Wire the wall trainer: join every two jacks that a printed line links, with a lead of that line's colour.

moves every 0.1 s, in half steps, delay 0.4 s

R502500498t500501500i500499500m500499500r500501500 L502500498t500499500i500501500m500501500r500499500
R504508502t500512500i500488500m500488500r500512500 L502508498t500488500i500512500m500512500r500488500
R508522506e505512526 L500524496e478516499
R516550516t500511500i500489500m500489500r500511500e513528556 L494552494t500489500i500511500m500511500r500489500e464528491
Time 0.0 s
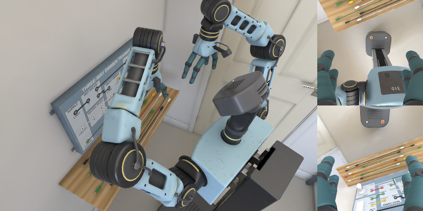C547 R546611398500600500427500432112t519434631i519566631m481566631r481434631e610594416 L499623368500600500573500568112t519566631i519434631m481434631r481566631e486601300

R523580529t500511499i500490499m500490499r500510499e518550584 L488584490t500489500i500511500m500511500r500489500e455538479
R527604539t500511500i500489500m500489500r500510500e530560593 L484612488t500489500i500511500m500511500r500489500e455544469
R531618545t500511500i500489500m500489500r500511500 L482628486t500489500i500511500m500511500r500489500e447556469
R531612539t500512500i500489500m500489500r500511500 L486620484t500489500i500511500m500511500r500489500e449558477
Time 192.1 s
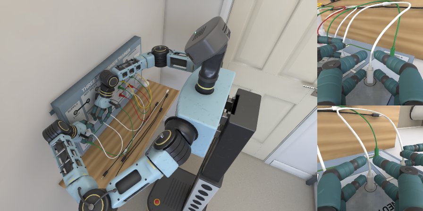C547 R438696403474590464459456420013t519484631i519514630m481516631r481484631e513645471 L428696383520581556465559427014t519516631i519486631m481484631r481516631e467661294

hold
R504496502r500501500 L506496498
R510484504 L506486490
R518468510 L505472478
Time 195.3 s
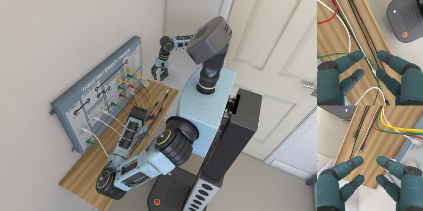C547 R512695490485599493401485499020t519482631i519518631m481518631r481482631e596637501 L487725403496597522558520421020t519518631i519482631m481482631r481518631e470682317

R534620561504530490500 L456546483486468494500
R537622559504530490500 L444538491486466494500
R535616555504530492500 L438530498486466494500
R531606551504526492500 L434522506486468494500
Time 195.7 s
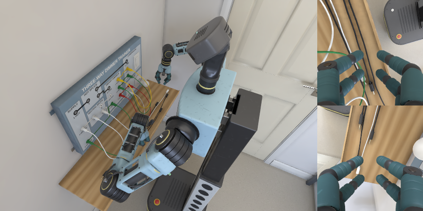C547 R519717504492600497402493518020t519482631i519518631m481518631r481482631e596639501 L486738399496599514572512432020t519518631i519482631m481482631r481518631e474685316

R525584541502520494500 L444514511488472496500
R517560528502514496500e470514507 L456506513492480498500
R512534516502508498500 L474504507496488498500
R506514506
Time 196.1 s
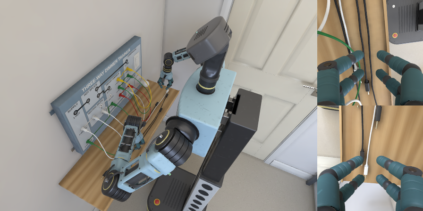C547 R525734512497600499406497533020t519482631i519518631m481518631r481482631e593642502 L479744398498600506583505444020t519518631i519482631m481482631r481518631e474686318

R502504500502502500500
hold
R500498498
hold
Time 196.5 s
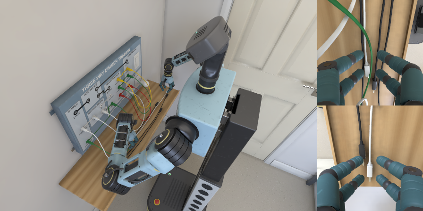C547 R528746519500600500409500542020t519482631i519518631m481518631r481482631e588645503 L470746400500600500590500455020t519518631i519482631m481482631r481518631e473686323

hold
hold
R498496496 L498498496
R498496494
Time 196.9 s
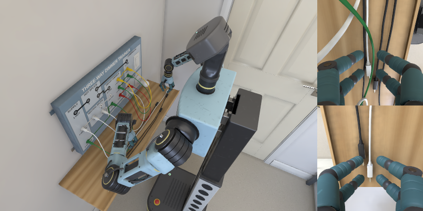C547 R528747519500600500410500543020t519482631i519518631m481518631r481482631e587645503 L470747400501600500590500456020t519518631i519482631m481482631r481518631e473686323

L498500496
hold
hold
hold
L504500504
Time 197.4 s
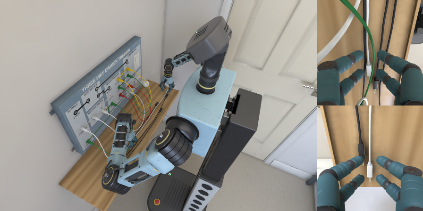C547 R528747519500600501410500543020t519482631i519518631m481518631r481482631e587645503 L470746400501600500590500456020t519518631i519482631m481482631r481518631e473686323

L508502514
L515506526
L519508534
L523514539
L523518539
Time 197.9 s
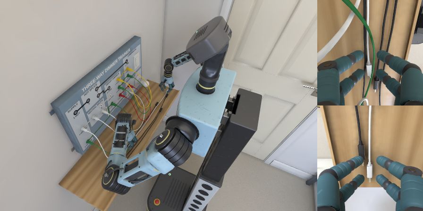C547 R528747518500600501410500543020t519482631i519518631m481518631r481482631e587645503 L469747400501600500590500456020t519518631i519482631m481482631r481518631e473686323

L521522535
L517524526
L512520518
L508514512
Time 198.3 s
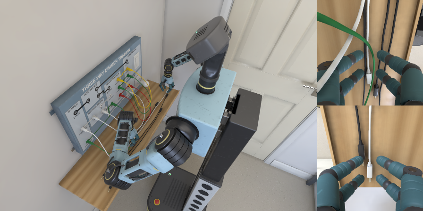C547 R528747519500600501410500543020t519482631i519518631m481518631r481482631e587645503 L473749406501600500590499456020t519518631i519482631m481482631r481518631e474688330

hold
L504502500
L502500498
hold
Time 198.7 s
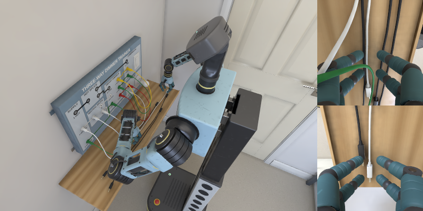C547 R528747518500600501410500543020t519482631i519518631m481518631r481482631e587645503 L475752410501600500590499456020t519518631i519482631m481482631r481518631e476689334

hold
hold
hold
Lt500499500i500501500m500501500r500498500
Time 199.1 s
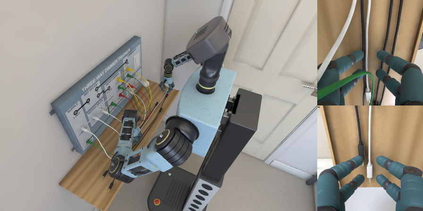C547 R528747518500600501410500543020t519482631i519518631m481518631r481482631e587645503 L476753411501600500590500456020t519518631i519482631m481482631r481518631e476689335

Lt500495500i500505500m500505500r500494500
hold
Lt500495500i500505500m500505500r500494500
Lt500495500i500505500m500505500r500494500
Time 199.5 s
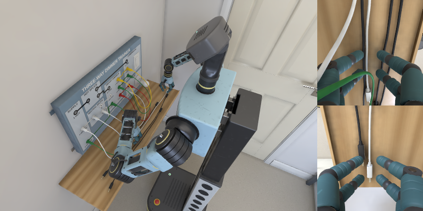C547 R528747518500600501410500543020t519482631i519518631m481518631r481482631e587645503 L476753411501600500590500456020t519518631i519482631m481482631r481518631e476689335

Lt500495500i500505500m500505500r500494500
Lt500495500i500505500m500505500r500494500
Lt500495500i500505500m500505500r500494500
Lt500495500i500505500m500505500r500494500
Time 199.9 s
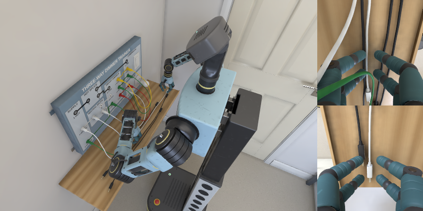C547 R528747518500600501410500543020t519482631i519518631m481518631r481482631e587645503 L476753411501600500590500456011t519513631i519486631m481486631r481513631e476689335

Lt500495500i500505500m500506500r500494500
Lt500494500i500506500m500507499
Li500507499m500508498
Lt500496498i500506498m500507497r500492497
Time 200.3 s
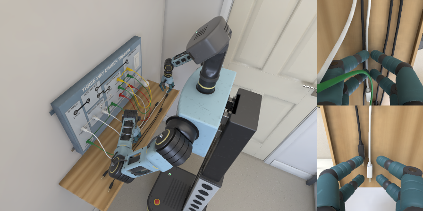C547 R528747518500600501410500543020t519482631i519518631m481518631r481482631e587645503 L476753411501600500590500456000t519507631i519492631m481491631r481506632e476689335

Lt500492496i500512495m500513495r500487494
Lt500488494i500517492m500518492r500482491
L500494496i500518491m500519491r500481490
L498486492
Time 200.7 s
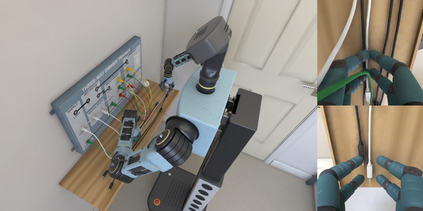C547 R528747518500600501410500543020t519482631i519518631m481518631r481482631e587645503 L476753411501600500590500456000t519505632i519493633m481493633r481505633e476689335

L492476486
L486466482
L477464477
L467470477
L458486483
L454500495e484484502
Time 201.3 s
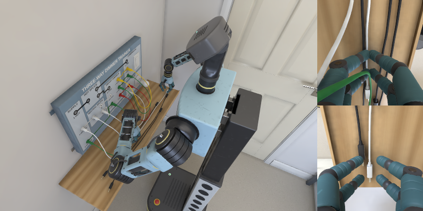C547 R528747518500600500410500543020t519482631i519518631m481518631r481482631e587645503 L475751411501600500590500456000t519504632i519493633m481493633r481505633e476689334

L458516501
L464528505
L478532503
L488528502
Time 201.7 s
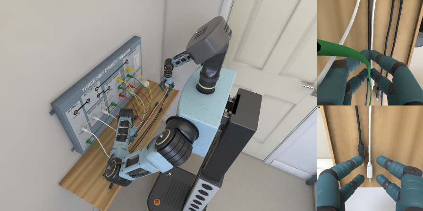C547 R528747518500600501410500543020t519482631i519518631m481518631r481482631e587645503 L469746407501600501590500456000t519504632i519493633m481493633r481505633e473686331

L496518500
hold
hold
hold
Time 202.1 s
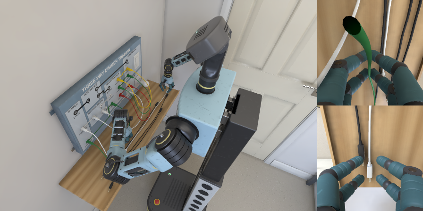C547 R528747518500600501410500543020t519482631i519518631m481518631r481482631e587645503 L464750408501600500590499456000t519504632i519493633m481494633r481505633e472686332

hold
hold
hold
hold
